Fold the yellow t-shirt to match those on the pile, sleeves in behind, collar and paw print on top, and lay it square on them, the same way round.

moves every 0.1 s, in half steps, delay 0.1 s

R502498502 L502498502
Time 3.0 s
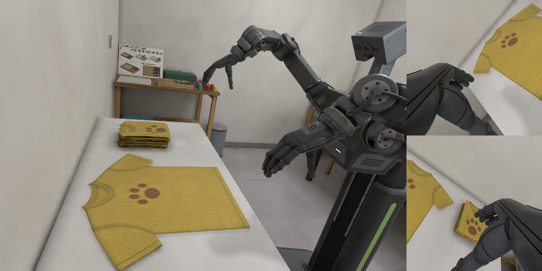C522 R522542478500600500400500497081t513490603i518589604m503590605r489590602l476588586e593500539 L555560360500600500600500503081t513510603i518411604m503410605r489410602l476412586e644533325

B502499506
B506497521
R502500502 B511494539
B514492552
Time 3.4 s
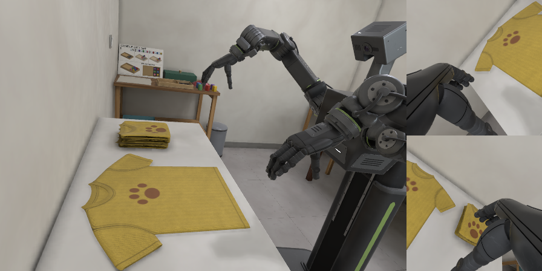C522 R519542471500600500400500491081t513490603i518589604m503590605r489590602l476588586e586500536 L559560355500600500600500509081t513510603i518411604m503410605r489410602l476412586e648532326

B515491556
L504498502 B514492550
B510494536
B505497517
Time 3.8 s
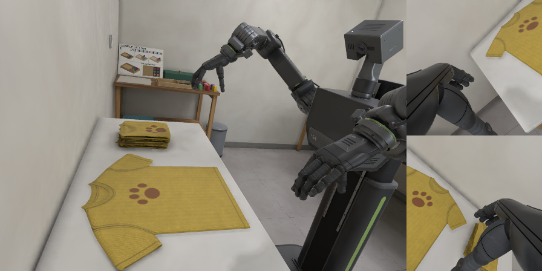C522 R511542454500600500403500477081t513490603i518589604m503590605r489590602l476588586e569500527 L567560344500600500597500523081t513510603i518411604m503410605r489410602l476412586e661533328

hold
hold
hold
hold
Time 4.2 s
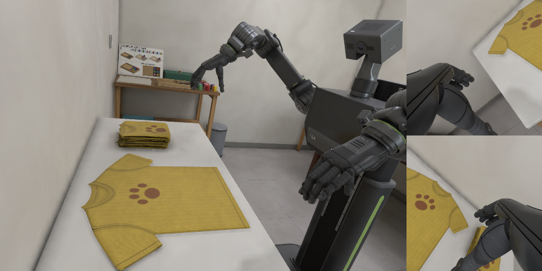C522 R512542453500600500403500477081t513490603i518589604m503590605r489590602l476588586e569500527 L568560344500600500597500523081t513510603i518411604m503410605r489410602l476412586e661533328

hold
hold
L504502500502498500500
L504512496504494500500e502510498
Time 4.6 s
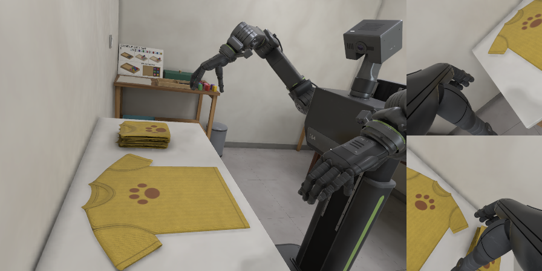C522 R511542453500600500403500477081t513490603i518589604m503590605r489590602l476588586e569500527 L568560344500600500597500523081t513510603i518411604m503410605r489410602l476412586e661533328

L503524492508490501500e502522496
L501540490512486501500e503536494
L497552492516484502500e499550492
L492564499520482502500e493562489
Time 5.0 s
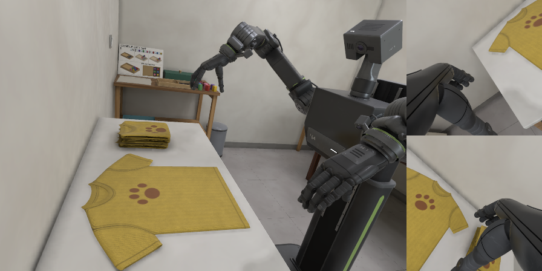C522 R511542453500600500403500477081t513490603i518589604m503590605r489590602l476588586e569500527 L568565342499600506596499529081t513510603i518411604m503410605r489410602l476412586e662538327

L485576512522484500500e481572490
L473584529524486501500e467580490
Re500496500 L461586550522490498500e448582493
L450586571520494498500e432578495
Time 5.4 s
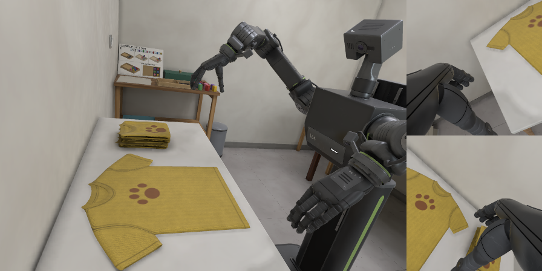C522 R511542453500600500403500477081t513490603i518589604m503590605r489590602l476588586e568500527 L564577345498598518593495537081t513510603i518411604m503410605r489410602l476412586e658549326

L440578594516500498500e414570499
L434570612510504497500e397554503
L433560622504510496500e387534508
L436550626496512498500e382508512
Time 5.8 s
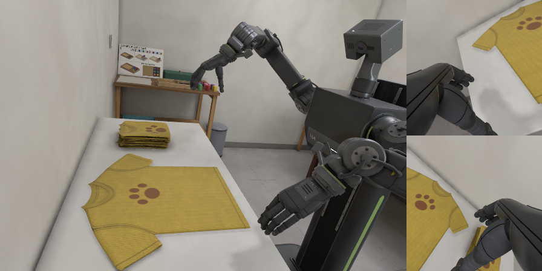C522 R511542453500600500403500477081t513490603i518589604m503590605r489590602l476588586e569500527 L554589360500597526593490536081t513510603i518411604m503410605r489410602l476412586e644559326

L445540623488514499500e384492516
L452532612482516500500e387472520
L462526595478514502500e399464524
L470520577476514503500e411454525
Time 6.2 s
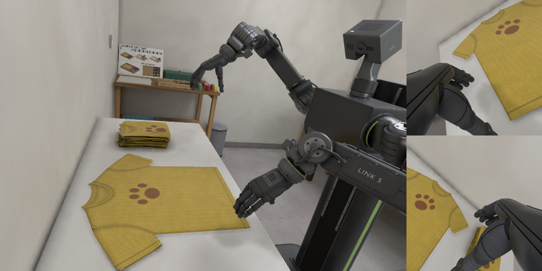C522 R511542453500600500403500477081t513490603i518589604m503590605r489590602l476588586e569500527 L546595378503598519595492529081t513510603i518411604m503410605r489410602l476412586e627556329

L478514558473512505500e425450524
L481510542475510505500e437450522
L487506529477506504500e452454521
L492504517481504504500e466464515
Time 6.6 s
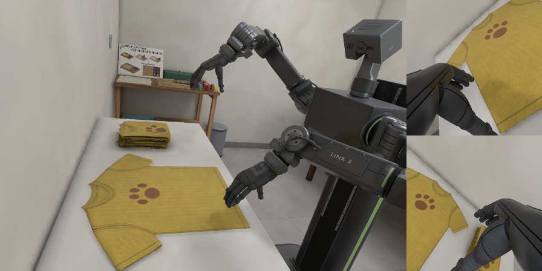C522 R511542453500600500403500477081t513490603i518589604m503590605r489590602l476588586e569499527 L543597385501600505597498525081t513510603i518411604m503410605r489410602l476412586e617549332

L495502510e479476510
hold
hold
hold
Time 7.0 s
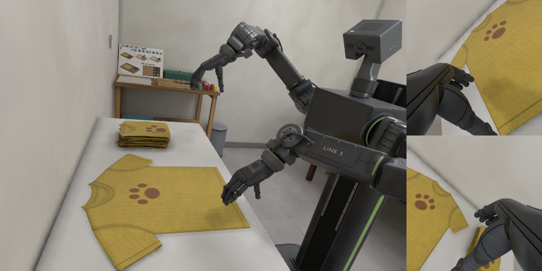C522 R511542453500600500403500477081t513490603i518589604m503590605r489590602l476588586e569500527 L542598386500600500597500524081t513510603i518411604m503410605r489410602l476412586e614546334

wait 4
L504496502
hold
hold
hold
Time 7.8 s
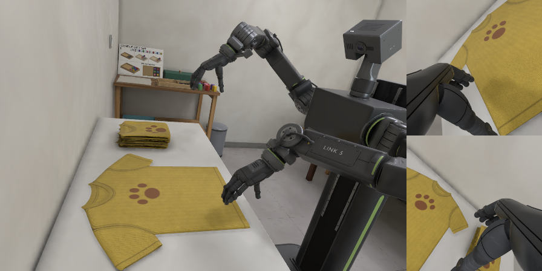C522 R511542453500600500403500477081t513490603i518589604m503590605r489590602l476588586e569500527 L542597386500600500597500524081t513510603i518411604m503410605r489410602l476412586e614546334

R504502502 Lm500501500r500501500
R510520501t500503501i500499501m500499500r500498500l500499501 Lt500497501i500501501r500502500l500501501
R516542502t500510503i500495502m500497501r500496500l500497502 L502500502t500490503i500505502m500503501r500504500l500503502
R520562500t500503501i500497501m500496500 L500502502t500499500i500502501m500501500
R522574500t500509502i500495501m500496500r500496500l500497502 L500504502t500490502i500505501m500505500r500504500l500503502
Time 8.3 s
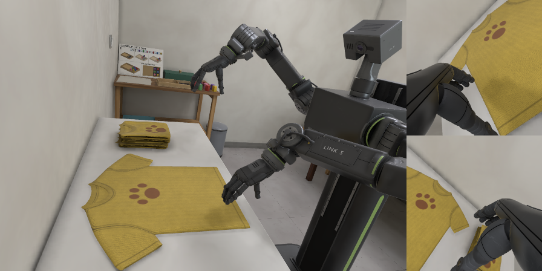C522 R512545453500600500403500477080t513495605i518586605m503588606r490587602l476586587e568501528 L542597386500600500597500524080t513505605i518414605m503412606r490413602l476414587e614546334

R524582501t500500499i500500499m500500499r500498500l500499501 L500506502t500500499i500501500m500501500r500502500l500501501
R526586501t500502500i500497500m500496500r500496500l500497502 L500508502t500497500i500502500m500504500r500504500l500503502
R526590501t500501500i500499500m500498500 L500510502i500499499m500504500
R526594501t500512501i500493501m500495500r500495500l500496502 L500512504t500498500i500498499r500505500l500504502
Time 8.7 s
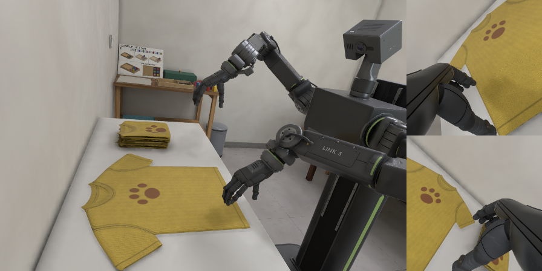C522 R516558453500600500403500477073t513498605i518583605m503584605r490583602l476583589e566504529 L542599386500600500597500524072t513502605i517420607m503416606r490417602l476417589e614546334

R526598501t500502500i500496500m500496500e480522496 L500514504m500504500
R524598501t500501500i500499500m500499500r500496500l501497501e479524492 L500516504t500496500i500499498m500505500r500504500l500503501
R524600503t500510500i500495500m500496500e477528490 L500518502498500500500i500495499r500503500
R522600502t500499499i500498500m500495500r500496500l500497501 L500518502t500493500i500497499m500501500r500501500l501500500
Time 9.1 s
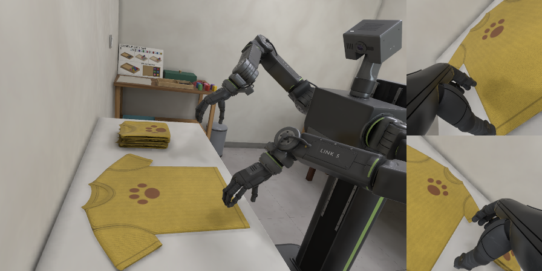C522 R519573453500600500403500477065t513502606i518579606m503581605r490578602l477579590e563508528 L541601387500600500597500524066t513499605i517421607m503421605r490422602l477421590e613547334

R522602502e464554494 L500518502t500500499i500498499m500502500r500502500l500502501
R520600502t500496499i500498499m500495500r500496500l500497501e462564496 L500520504t500497500i500506499m500504500r500504500l500504501
R518598502t500501499r500498500 L500522504t500501500i500508500m500501500r500502500l500502501
R516596502t500503500i500497500m500496500r500497500l500498501 L502524504t500490500i500502501m500502500r500501500l500501500
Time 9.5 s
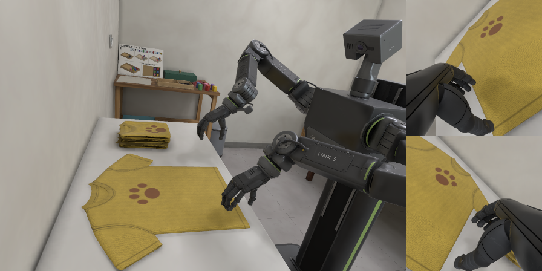C522 R522588453500600500403500477059t513503605i518574605m503575605r490574602l477576591e558516527 L541604387500600499597500524060t513496605i517421606m504425605r490425602l477424591e612549335

R514590501t500501500m500499500 L502526502t500499500i500501500m500502500r500502500l500502500
R512586501t500509500i500494500m500496500r500498500l500498500e472568497 L502526502t500498500i500501499m500505500r500504500l500504501
R512582501t500501500i500498500m500498500e474572497 L500528502i500507499
R510576501t500507500i500497500m500497500 L500526502t500491499i500499500m500502499r500501500l500499500
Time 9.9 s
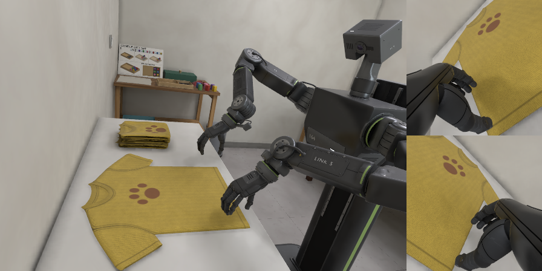C522 R524603453500600500403500476049t513509605i518570605m504571605r490572602l477573592e554525526 L541608387500600499597500524054t513492605i517425606m504428605r490428602l477427592e612551335

R508554503t500498500i500501500m500501500 L500518502t500499500i500501500m500501500r500501500l500500499
Rm500501500 Lt500498500i500502500m500501500l500500499
Rm500501500 Lt500504500m500500501l500501500
Li500503500
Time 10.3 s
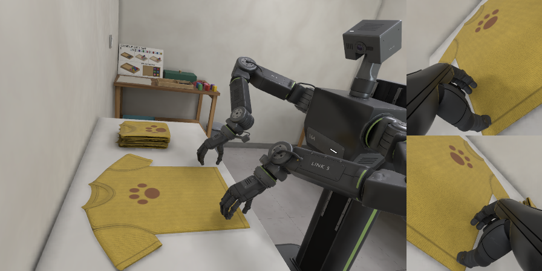C522 R525611453500600500403500476049t513509605i518570605m504571605r490572602l477573592e552531525 L541611387500600499597500524048t513489605i517427606m504430605r490429602l477427591e611552335

R502500500
hold
Lm500500499
R502502500 L502502500
R502506500 L502506500
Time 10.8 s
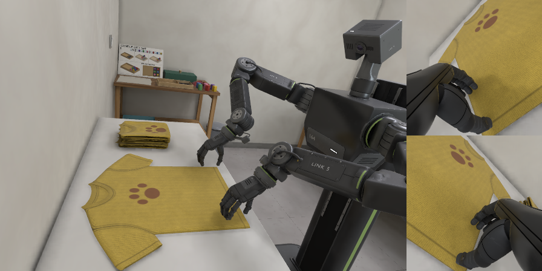C522 R525611453500600500403500477050t513508605i518570605m504571605r490572602l477573592e552531525 L541611387500600499597500524050t513492604i517429606m504429605r490429602l477427592e611552335

R502510502500500502500 L502510500
R500512502 L502512502500500502500
R500512502 L502512502
R502512500 L502512502
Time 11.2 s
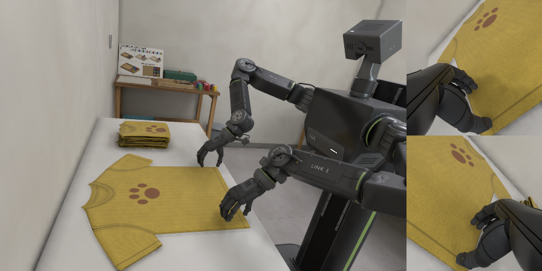C522 R525613453499600500403500477050t513508605i518570605m504571605r490572602l477573592e552532525 L541613387500600499597500524050t513492604i517429606m504429605r490429602l477427592e611553335

R502512500 L502510502
R502512500 L502510500
R502510500498500502500 L502512500
R502510500 L502512500
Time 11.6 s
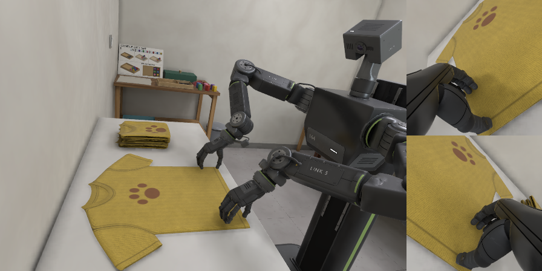C522 R525615453499600500403499477050t513508605i518570605m504571605r490572602l477573592e551533525 L541615387499600499597501524050t513492604i517429606m504429605r490429602l477427592e611554335

R502512500 L502512502500500502500
R502512502 L502510502
R502512502 L502510502
R502512500500500502500 L502512500
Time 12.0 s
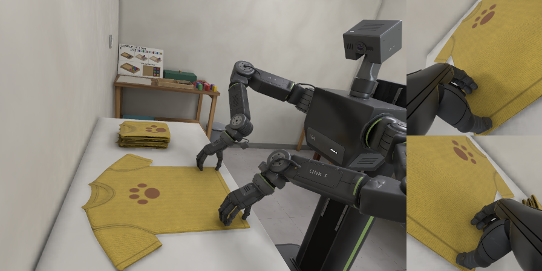C522 R525617453499600499403499477050t513508605i518570605m504571605r490572602l477573592e551535525 L541617387499600499597501524050t513492604i517429606m504429605r490429602l477427592e611555335

R500512500 L502512500
R502498502500500500500 L502498500
hold
hold
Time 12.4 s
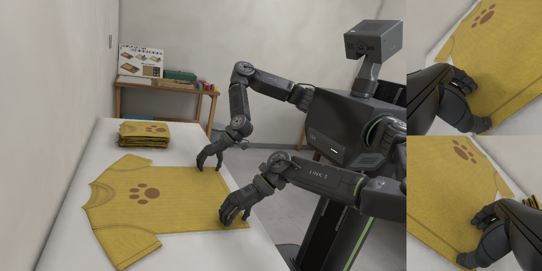C522 R525617453499600499403499477050t513508605i518570605m504571605r490572602l477573592e551535525 L541617387499600499597501524050t513491604i517429606m504429605r490429602l477427592e611555336

Lt500501500
R502500500t500501500
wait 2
R502500500500500502500 L502502502
R502502500 L500504502t500500501
L500506502
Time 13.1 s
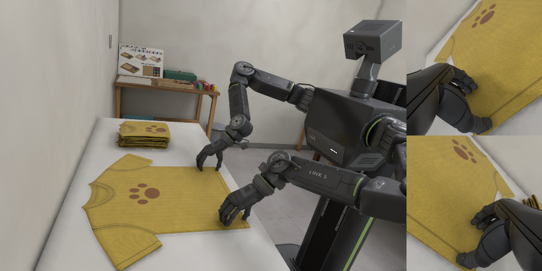C522 R525617453499600499403499477050t513508605i518570605m504571605r490572602l477573592e551535525 L541617387499600499597501524050t513492604i517429606m504429605r490429602l477427592e611555336

R500504502
Rt500500499 L502506500
Lt501498500i500502500m500501500r500504500l500504500
R500504500 Lt501492499i500505500m500502500r500505500l500505500
